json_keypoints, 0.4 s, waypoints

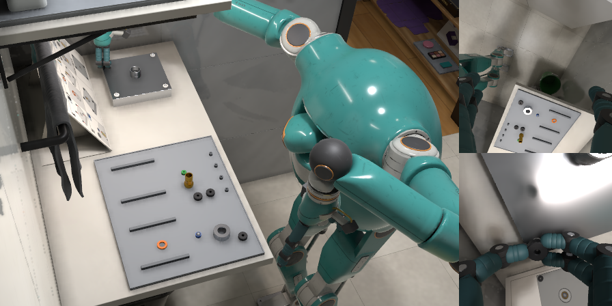R 459 -665 37, 0 0 -100, 40 91 0, 11, tips 0 -15 129, 12 13 130, -12 13 130. L 339 320 319, -1 0 -100, 96 26 -1, 126, tips 0 75 145, 12 -74 147, -12 -74 147. Base. Camera 849 885 1350, -33 -59 -74, -90 42 6
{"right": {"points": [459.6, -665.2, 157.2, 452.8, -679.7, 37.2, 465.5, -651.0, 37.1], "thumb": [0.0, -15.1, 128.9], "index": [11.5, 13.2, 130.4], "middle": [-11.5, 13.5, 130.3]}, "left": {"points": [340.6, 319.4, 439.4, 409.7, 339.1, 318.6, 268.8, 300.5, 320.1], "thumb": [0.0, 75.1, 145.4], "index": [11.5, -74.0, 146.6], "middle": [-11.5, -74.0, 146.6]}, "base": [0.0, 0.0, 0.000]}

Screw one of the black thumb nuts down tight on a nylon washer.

{"right": {"points": [458.6, -663.7, 156.5, 447.9, -666.1, 36.6, 467.6, -662.3, 36.4], "thumb": [0.0, -8.1, 125.0], "index": [11.5, 6.2, 127.1], "middle": [-11.5, 7.8, 127.7]}, "left": {"points": [341.1, 319.2, 439.1, 409.8, 338.9, 318.1, 268.7, 301.1, 320.1]}, "base": [-0.2, -0.2, 0.000]}
